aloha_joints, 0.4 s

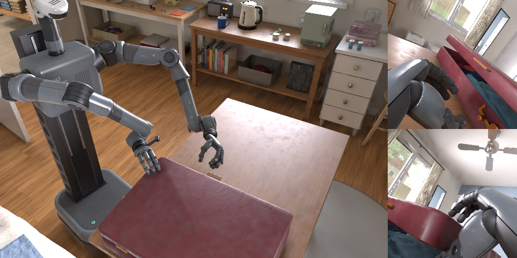R joints 104 -1 -125 75 -145 104 -29, 616 18 130, 84 -24 -48, 39 -35 85, 65, tips 17 6 124, 27 88 125, 6 88 124, -16 89 121. L joints 73 58 -121 74 80 43 91, 698 229 83, 18 -92 -35, -98 -16 -9, 36, tips 17 -21 123, 26 -73 124, 6 -73 124, -15 -73 121. Torso joints 606. Base. Camera 1357 -538 1054, -54 57 -62, 73 68 -2
[1.265, 1.021, -2.104, 1.300, 1.396, 0.744, 1.589, 0.37, 0.017, -0.021, 0.123, 0.026, -0.073, 0.124, 0.006, -0.073, 0.124, -0.015, -0.073, 0.121, 1.807, -0.024, -2.181, 1.317, -2.526, 1.819, -0.500, 0.68, 0.017, 0.006, 0.124, 0.027, 0.088, 0.125, 0.006, 0.088, 0.124, -0.016, 0.089, 0.121, 0.606, 0.000, 0.000, 0.000]

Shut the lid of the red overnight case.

[1.265, 1.021, -2.104, 1.300, 1.397, 0.743, 1.588, 0.37, 0.017, -0.021, 0.124, 0.026, -0.073, 0.124, 0.006, -0.073, 0.124, -0.015, -0.073, 0.121, 1.802, -0.021, -2.176, 1.343, -2.530, 1.842, -0.487, 0.67, 0.017, 0.007, 0.124, 0.027, 0.088, 0.125, 0.006, 0.088, 0.124, -0.017, 0.088, 0.121, 0.606, 0.000, 0.000, 0.000]
